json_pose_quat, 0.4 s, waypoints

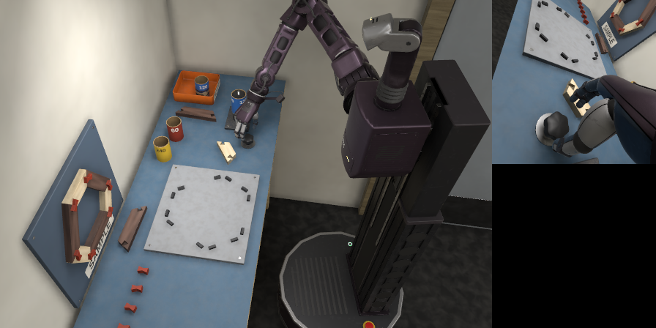R 378 -279 63, 0 0 -100, 71 70 0, 56, tips 12 5 104, 20 74 105, 5 74 105, -8 34 55, -18 33 50. Base. Camera 434 793 1165, -3 -64 -77, -100 5 0
{"arm": {"position": [0.378, -0.279, 0.063], "rotation": [0.001, -0.384, -0.923, 0.001], "gripper": 0.056, "thumb": [0.012, 0.005, 0.104], "index": [0.020, 0.074, 0.105], "middle": [0.005, 0.074, 0.105], "ring": [-0.008, 0.034, 0.055], "little": [-0.018, 0.033, 0.050]}, "base": [0.000, 0.000, 0.000]}

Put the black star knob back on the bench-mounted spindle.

{"arm": {"position": [0.378, -0.279, 0.030], "gripper": 0.050, "thumb": [0.012, 0.008, 0.104], "index": [0.019, 0.071, 0.105], "middle": [0.005, 0.070, 0.105], "little": [-0.018, 0.033, 0.049]}}
